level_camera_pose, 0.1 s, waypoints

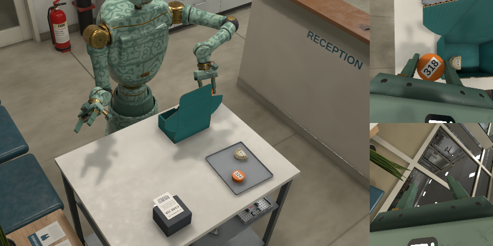R -366 1240 1244, -18 -2 -98, 75 -65 -12, 72. L 191 1316 1597, 21 85 -49, -92 -1 -40, 56. Base. Camera 1466, 4 69 72, 100 -5 0
R409810561482498402575435488072 L548829649521585451408499460056 B500500500

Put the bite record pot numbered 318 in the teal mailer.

R412809562491487401584445499072 L544829645521585451409499460046
